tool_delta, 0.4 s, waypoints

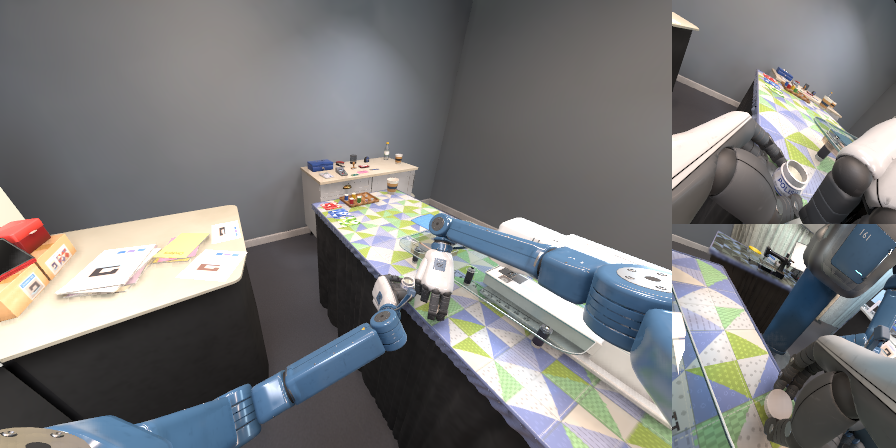R 336 615 521, 2 100 -5, -45 -4 -89, 39, tips 23 35 177, 34 95 178, 9 94 178, -14 61 79, -32 60 72. L 268 623 634, 77 37 52, 56 1 -83, 25, tips 22 -35 176, 22 -99 178, 9 -64 89, -15 -62 79, -31 -59 72. Camera 638, 0 49 87, 100 0 0

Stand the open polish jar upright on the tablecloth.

R500500503499500500503t500498500i500501500m500502500r500500499l501500501 L500500500500500500501t500501500i500498500m500500500r501499499l501500500
